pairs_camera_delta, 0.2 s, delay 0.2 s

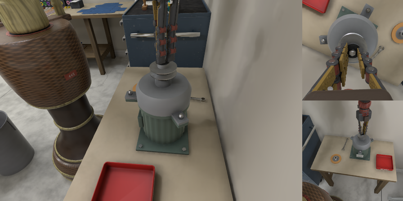R 29 -119 399, 6 75 66, -38 -59 71, 20. Camera 1191, -6 -75 -66

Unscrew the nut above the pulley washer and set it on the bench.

position x=+0 y=+0 z=+0 rotation rx=+0.4 ry=+5.5 rz=+4.3 grip=-11
